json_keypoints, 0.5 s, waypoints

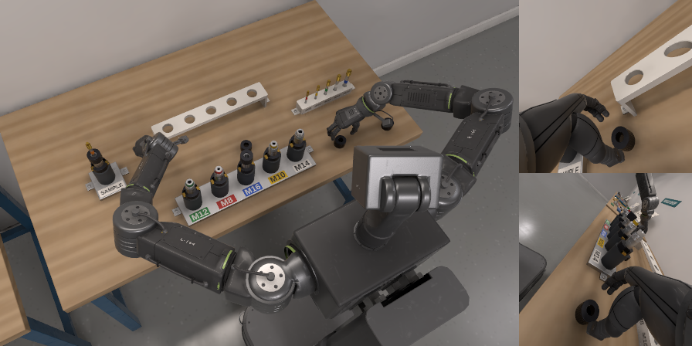R 437 -291 61, 0 0 -100, 26 96 0, 54, tips 12 6 104, 20 72 105, 5 73 105, -8 34 55, -18 32 50. L 642 274 62, 0 0 -100, -97 -26 0, 54, tips 12 -6 105, 20 -72 105, 5 -72 105, -8 -34 56, -18 -33 50. Base. Camera -79 367 1284, 38 -26 -89, -48 -87 5
{"right": {"points": [437.5, -290.8, 181.3, 427.4, -326.5, 61.4, 446.8, -255.2, 61.3], "thumb": [12.5, 6.1, 104.4], "index": [19.9, 72.4, 105.4], "middle": [5.1, 72.8, 105.4], "ring": [-8.2, 33.5, 55.3], "little": [-17.5, 32.4, 50.5]}, "left": {"points": [641.9, 273.4, 182.0, 605.8, 264.1, 62.1, 677.6, 283.0, 61.9], "thumb": [12.2, -5.6, 104.8], "index": [19.9, -72.3, 105.0], "middle": [5.1, -72.5, 105.3], "ring": [-8.1, -33.7, 55.5], "little": [-18.3, -32.9, 49.6]}, "base": [0.0, 0.0, 0.000]}

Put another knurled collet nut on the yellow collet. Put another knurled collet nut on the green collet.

{"right": {"points": [437.6, -290.2, 169.7, 428.8, -321.2, 49.8, 445.6, -259.3, 49.7], "thumb": [12.5, 11.1, 104.4], "index": [19.9, 67.4, 105.4], "middle": [5.0, 67.8, 105.4], "ring": [-8.2, 33.6, 54.6], "little": [-17.3, 32.4, 50.5]}, "left": {"points": [642.1, 275.1, 170.1, 610.0, 266.9, 50.2, 673.6, 283.7, 50.1], "thumb": [12.2, -8.6, 104.8], "index": [19.9, -66.3, 106.0], "middle": [5.1, -67.5, 105.3], "ring": [-8.1, -33.8, 55.0], "little": [-17.3, -33.3, 49.2]}, "base": [0.1, 0.0, 0.000]}
